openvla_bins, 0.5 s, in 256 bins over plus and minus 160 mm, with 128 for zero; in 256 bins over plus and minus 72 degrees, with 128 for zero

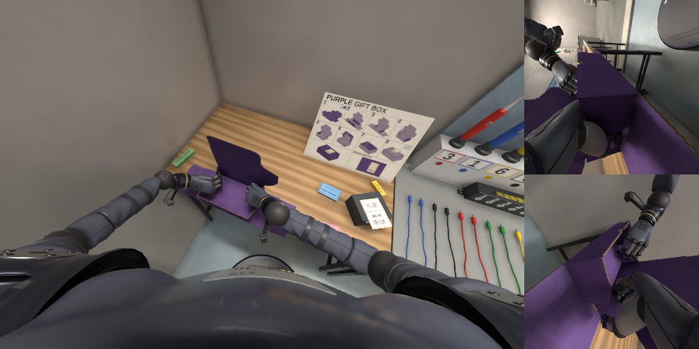R -13 94 739, 21 -3 98, -93 -32 19, 29, tips 15 25 124, 21 69 125, 3 69 125, -13 70 122, -27 72 109. L -204 36 799, 36 -21 91, -87 -42 25, 0, tips 14 -36 123, 19 -50 125, 4 -47 123, -13 -47 122, -28 -49 110. Base. Head 5 59. Camera 723, 0 -52 -85

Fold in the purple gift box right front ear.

133 124 73 128 129 150 94 128 125 128 128 130 128 129 131 128 128 131 128 128 131 128 128 128 128 128 128 128 0 128 128 128 128 128 128 128 129 128 128 128 128 128 128 128 128 128 128 128 128
